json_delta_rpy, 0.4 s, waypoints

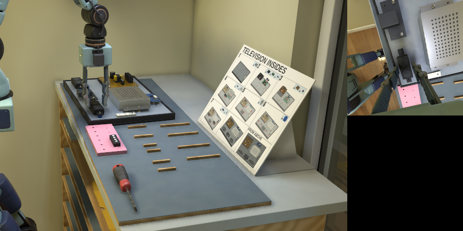R 367 91 78, 0 1 -100, 100 5 0, 44. Base. Camera 57 -1533 644, 32 88 -35, 95 -32 4

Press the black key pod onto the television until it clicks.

{"arm": {"position": {"x": 1.5, "y": -43.0, "z": 28.6}, "rotation": {"roll": -0.2, "pitch": 0.0, "yaw": -0.7}, "grip": 0.30}, "base": {"forward": 0.0, "left": 0.1, "turn_left": 0.0}}
